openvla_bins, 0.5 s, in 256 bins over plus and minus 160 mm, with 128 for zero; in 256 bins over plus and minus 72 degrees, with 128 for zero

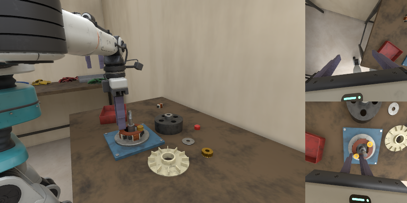R -112 79 551, 5 96 29, 37 25 -89, 28. L -348 -214 947, 5 96 29, 78 14 -61, 128. Base. Camera 292, -5 -96 -29

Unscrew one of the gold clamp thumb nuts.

129 127 131 134 228 158 56 128 128 128 128 128 128 255 128 128 128
